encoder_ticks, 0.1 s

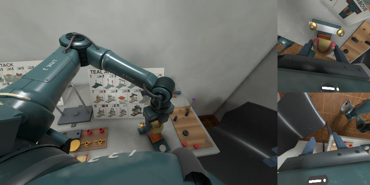R joints 71 80 -73 120 -94 89 -11, 362 -355 150, 0 0 -100, -78 63 1, 60. L joints 96 24 -106 117 -92 75 -40, 347 46 121, 1 0 -100, 73 -69 1, 69. Torso joints 406. Base. Head 22 44. Camera 106 30 537, 67 27 -70, 37 -93 0
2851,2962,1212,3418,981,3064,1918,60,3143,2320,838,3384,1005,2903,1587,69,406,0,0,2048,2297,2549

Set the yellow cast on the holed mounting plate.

2851,2963,1212,3418,981,3064,1918,60,3092,2298,802,3360,941,2869,1603,59,406,0,0,2048,2297,2549
